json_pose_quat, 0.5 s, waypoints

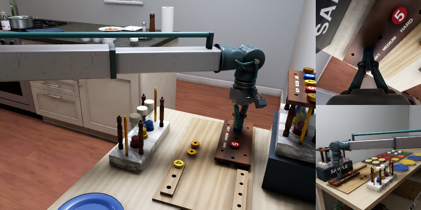R 867 590 55, 0 1 -100, -75 -66 -1, 0. Base. Camera 936 -220 488, -37 82 -43, 91 42 1
{"arm": {"position": [0.867, 0.590, 0.055], "rotation": [0.004, -0.911, 0.411, -0.001], "gripper": 0.000}, "base": [0.000, 0.000, 0.000]}

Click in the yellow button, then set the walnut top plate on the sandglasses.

{"arm": {"position": [0.862, 0.579, 0.069], "rotation": [-0.002, -0.913, 0.407, -0.001]}}
